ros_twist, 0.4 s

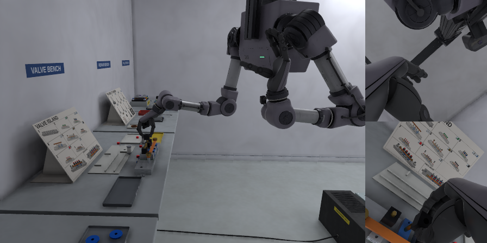R 500 -321 145, 0 0 -100, 96 -30 0, 23, tips 14 27 124, 22 65 125, 5 65 125, -12 43 56, -28 40 51. L 244 278 573, 76 -17 62, 61 -13 -78, 96, tips 15 12 123, 26 -105 124, 5 -106 125, -16 -106 122, -40 -102 103. Base. Camera 676 993 545, -27 -93 -24, -96 27 1

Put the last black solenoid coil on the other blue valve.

right_twist: {linear: {x: 0.003, y: 0.011, z: -0.011}, angular: {x: 0.00, y: 0.00, z: 0.00}}
right_gripper: {position: 0.008}
right_thumb: {thumb_x: 0.000, thumb_y: 0.000, thumb_z: 0.000}
right_index: {index_x: 0.000, index_y: 0.000, index_z: 0.000}
right_middle: {middle_x: 0.000, middle_y: 0.000, middle_z: 0.000}
right_ring: {ring_x: 0.000, ring_y: 0.000, ring_z: 0.000}
right_little: {little_x: 0.000, little_y: 0.000, little_z: 0.000}
left_twist: {linear: {x: 0.000, y: 0.000, z: 0.000}, angular: {x: 0.00, y: 0.00, z: 0.00}}
left_gripper: {position: 0.096}
left_thumb: {thumb_x: 0.000, thumb_y: 0.000, thumb_z: 0.000}
left_index: {index_x: 0.000, index_y: 0.000, index_z: 0.000}
left_middle: {middle_x: 0.000, middle_y: 0.000, middle_z: 0.000}
left_ring: {ring_x: 0.000, ring_y: 0.000, ring_z: 0.000}
left_little: {little_x: 0.000, little_y: 0.000, little_z: 0.000}
cmd_vel: {linear: {x: 0.000, y: 0.000}, angular: {z: 0.000}}
